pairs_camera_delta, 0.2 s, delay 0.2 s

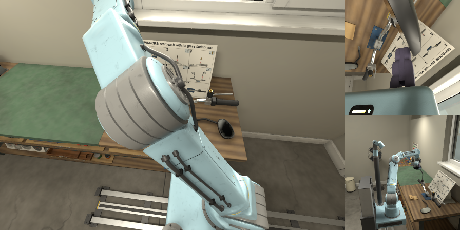R -168 -224 515, -12 32 94, -60 -78 18, 0. Base. Camera 647, 0 -58 -81

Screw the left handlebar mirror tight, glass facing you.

position x=-32 y=-56 z=+41 rotation rx=-0.1 ry=-0.1 rz=+0.0 grip=+1 | base forward=+0 left=+0 turn_left=+0.0
